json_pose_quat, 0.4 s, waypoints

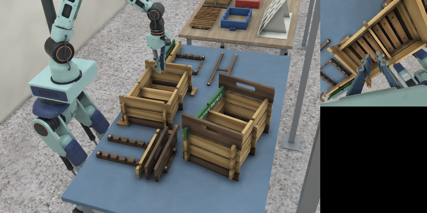R 447 179 1009, 1 -1 -100, -36 -93 1, 19. Base. Camera 1044 -1219 1944, -32 72 -61, 93 35 -7
{"arm": {"position": [0.447, 0.179, 1.009], "rotation": [0.004, 0.983, -0.185, 0.004], "gripper": 0.019}, "base": [0.000, 0.000, 0.000]}

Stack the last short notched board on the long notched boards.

{"arm": {"position": [0.480, 0.026, 1.008], "rotation": [0.002, 0.909, -0.417, 0.003]}}
